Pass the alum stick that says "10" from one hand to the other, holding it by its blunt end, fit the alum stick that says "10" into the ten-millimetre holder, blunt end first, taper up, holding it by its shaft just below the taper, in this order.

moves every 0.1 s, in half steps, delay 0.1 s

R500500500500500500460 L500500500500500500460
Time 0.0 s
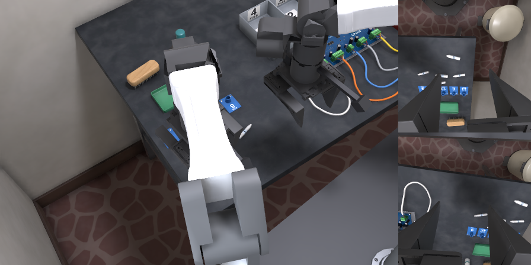C557 R542697384500600500421500438075 L490690353501600500420501440075

R497500503499498504460 L499508513500508500460
R492498509500492511468 L496520530503522500460
R486496514499486518500 L495538551503536500500
R478492520502480527500 L496554574506550497500
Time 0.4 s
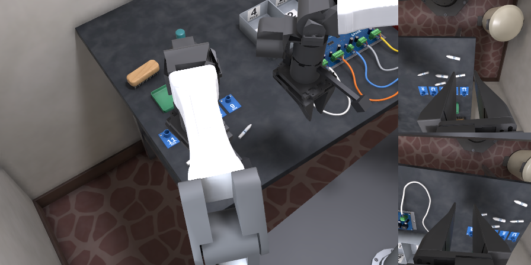C557 R541697384499600500422500438027 L490691353502600499419501442028

R474488524502478532500 L497564589508560497500
R468486525502476535500 L496564596511566497500
R465486525502472538500 L496562593511568497500
R462492525503472537500 L496560593511570497500
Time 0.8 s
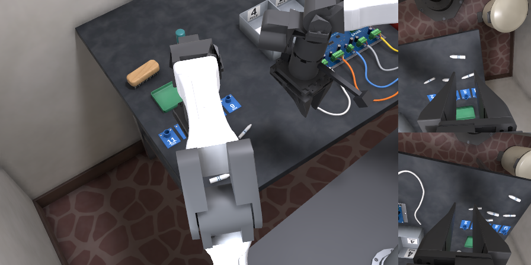C557 R539697387489599501427492432027 L489700362502600498408501461028

R462494525503470537500 L496562591511570497500
R462494525503470537500 L496564588511570497500
R461492523503470537500 L496566588510570496500
R459488525503470537500 L496566588510570496500
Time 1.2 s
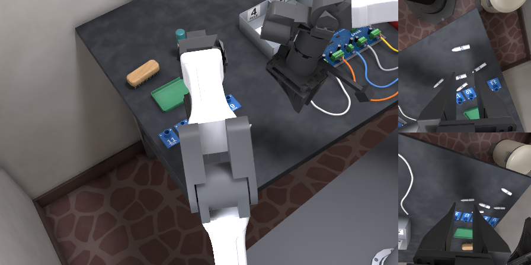C557 R535697390476597501437485424027 L488708372503600499401502488028

R459488525503470537500 L496568591510570496500
R458488523505470538500 L499570591508572497500
R461488523505470538500 L499572588508572497500
R462486522505470538500 L500570586507572496500
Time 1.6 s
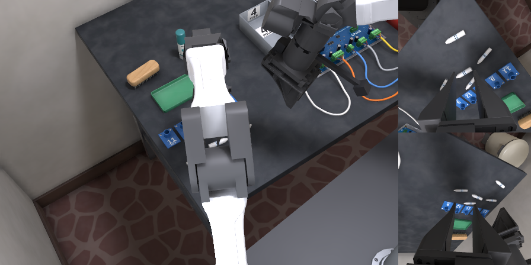C557 R531697393464593499448479417027 L487717382503600500401503516028

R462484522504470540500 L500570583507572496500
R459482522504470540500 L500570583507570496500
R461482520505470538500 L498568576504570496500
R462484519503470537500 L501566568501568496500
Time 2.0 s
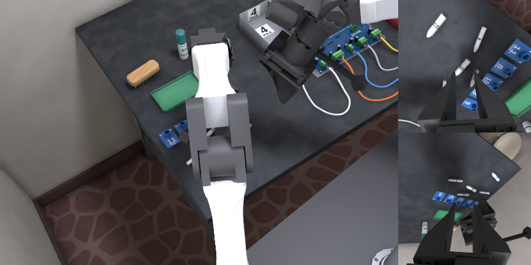C557 R527697397452588496460474412027 L486725392504600500410504543028

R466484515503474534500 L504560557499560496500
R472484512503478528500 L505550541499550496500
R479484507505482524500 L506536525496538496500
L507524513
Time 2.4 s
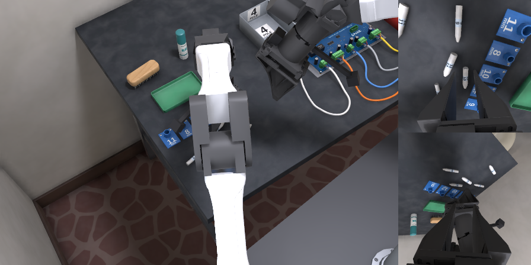C557 R523697399443582492472471409027 L485733401505600500423503563028

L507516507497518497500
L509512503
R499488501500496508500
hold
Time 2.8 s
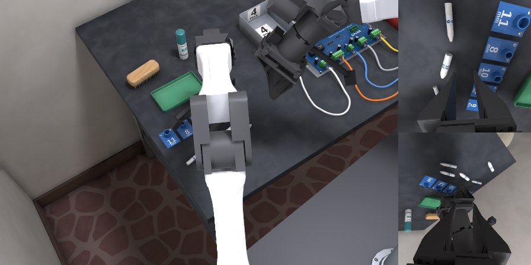C557 R521697399441580491476471407027 L485734402505600500427504569028

hold
R506486506502496510500 L523502505501510496500
R510484513503494514500 L540486513508514494500
R519478521505490518500 L563482522514520491500
R525472529505486524500 L584488525515526487500
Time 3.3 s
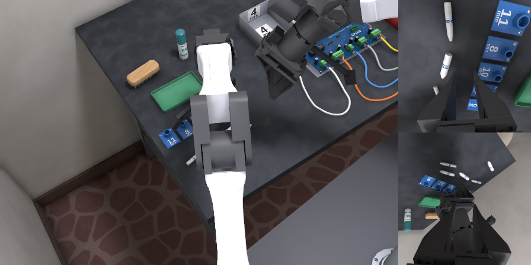C557 R522697400440579490477471407027 L485734402505600500428504569028

R525468532505484530500 L584514523513528487500
R523466531505480530500 L568546513504522487500
R519468524505480530500 L544558506500516492500
R513472515503480525500 L521558504
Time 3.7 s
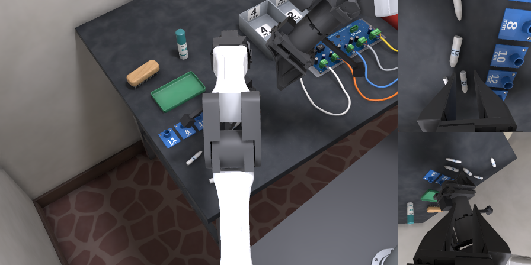C557 R526694405434574490482471406027 L495736403509600501436505576028

R507478507 L511554500
hold
R501488496
hold
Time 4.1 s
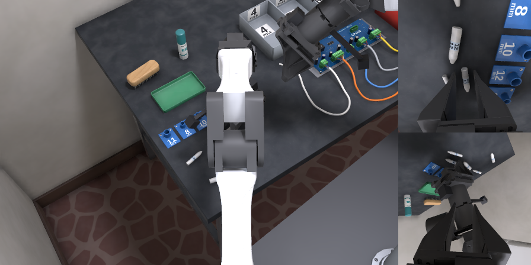C557 R528692407429569487489471405027 L497740405511599503437505578028

L506528494494504497472
R503492497502496507500
L506528491
hold
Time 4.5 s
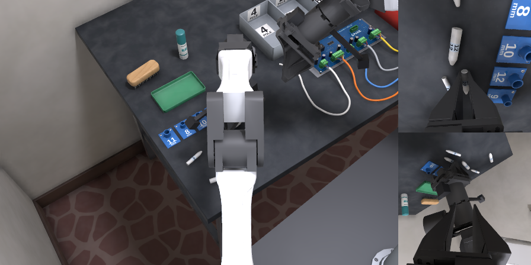C557 R527692407429569485491470405027 L497740405511599502437505578009

hold
R497494503503496508500 L503508494497502494500
R487498507502496510500 L499478496498502490500
R478506512502492513500 L496444499504502482500
R466516515500490517500 L496408504511504472500
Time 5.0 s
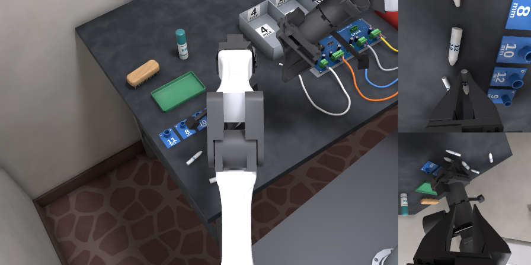C557 R527692407428568485492471405027 L497740405511599502437505578008

R458528518500488517500 L493384513521504461500
R452540518499484518500 L486368526535504456500
R451544516499484518500 L488368536544506451500
R451536516500482523500 L492382531547508448500
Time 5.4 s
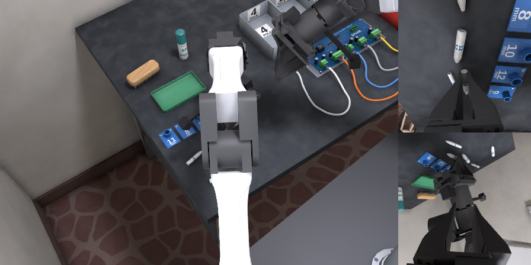C557 R523693409425564483497471404027 L496734404523597503438512578008

R449526515502482524500 L499414524544512448500
R449518515502482527500 L503440520540514447500
R448516514502482527500 L503454523540514447500
R449516512502482527500 L502454527542514446500
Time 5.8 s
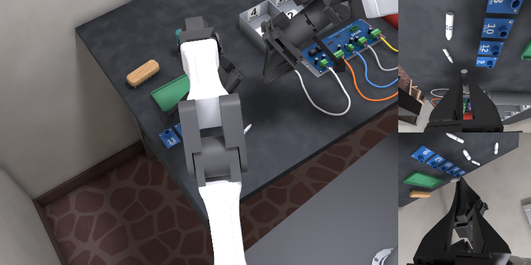C557 R517697411421558479505471404027 L493720406542589520440510580008

R449514515503482528500 L499446530546512447500
R448510516505482530500 L498436531549512447500
R445504519505482530500 L499448527544510448500
R442500522506482531500 L502474524537510447500
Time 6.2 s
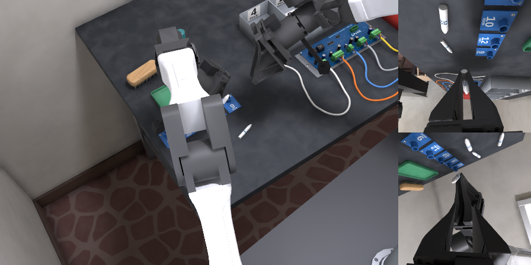C557 R510699412417550474514473405027 L491719408561574529445513582008

R441496524506482531500 L503488520530508451500
R438490524506482534500 L505494515526508459500
R437482525508482535500 L506504511518508467500
R438484524509482534500
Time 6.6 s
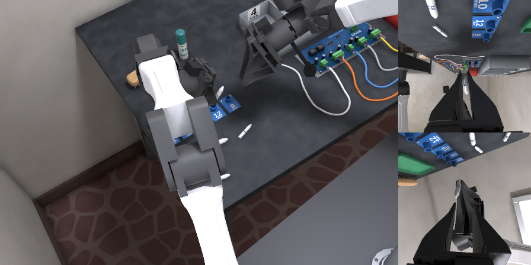C557 R504702414415542469522475406027 L490715411574556537449512585008

R447488521509484531500
R456490516508486527500
R468492513 L503510500503502491500
hold
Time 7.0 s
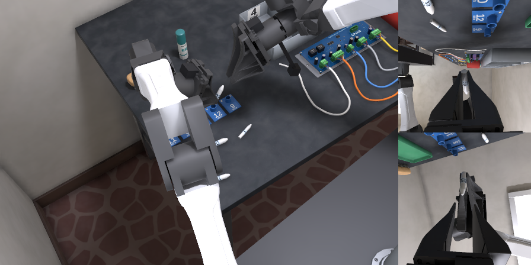C557 R498702416413534465529479407027 L490715411579549537452512587008

hold
hold
R489494509
R492520500500500500500 L499512499501500496500
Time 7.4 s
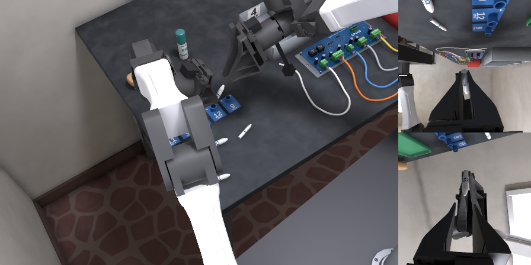C557 R496701416412530463533482407027 L491715411579548537452512587008

R491546489497502494500 L497510500500500497500
R488560483496502493500
R484570479494504494500
R484572476
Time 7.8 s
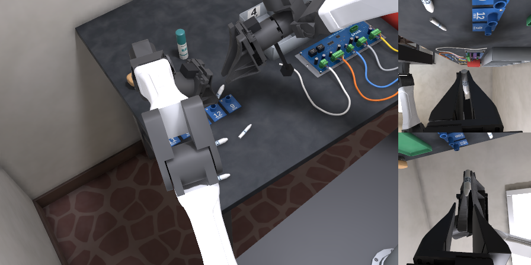C557 R495702416412530463533483407027 L491715411579548537452512587008

R484564476494502497500
R483550483497502500500
R484536490
hold
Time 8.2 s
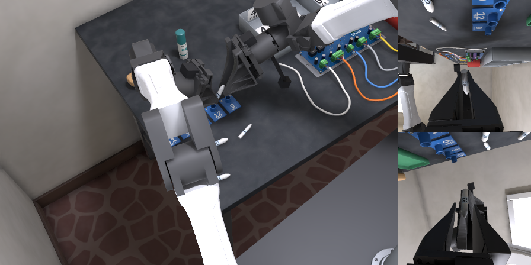C557 R494710413413531462533480408027 L491715411579548537452512587008

hold
hold
hold
R501526493497502497473
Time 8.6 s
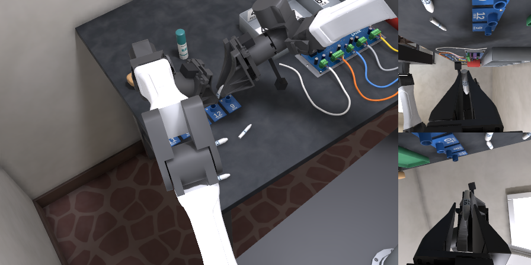C557 R492710413412529463533482407027 L491715411579548537452512587008

hold
hold
hold
L500510497499500496531
